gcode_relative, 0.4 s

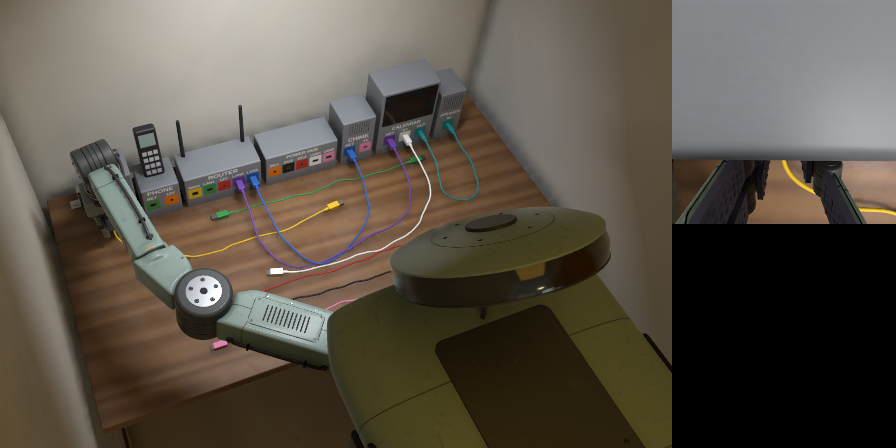R 824 398 860, 19 1 -98, 0 -100 -1, 22. Base. Camera -213 396 2123, 54 -28 -79, -39 -92 6

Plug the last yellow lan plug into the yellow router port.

G91 G1 X-12.6 Y-25.4 Z26.1 A-0.4 B0.3 C-4.3 S22.0
